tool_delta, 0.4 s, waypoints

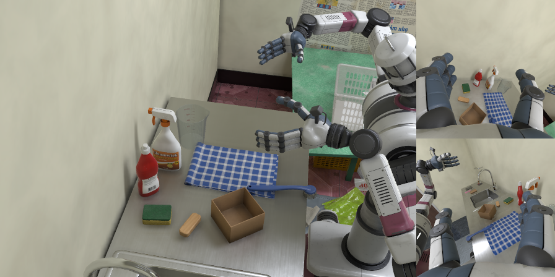R 275 931 1488, -50 7 -86, -83 24 50, 126, tips 0 -75 145, 23 74 147, 0 74 147, -23 74 147. L 179 784 961, -89 8 46, 43 -23 87, 117, tips 0 69 145, 23 -66 147, 0 -66 147, -23 -66 147. Camera 1317, 1 66 75, 100 -2 0

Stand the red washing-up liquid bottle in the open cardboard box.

R500500500 L447506568515492500473t500489500i500517500m500517500r500517500
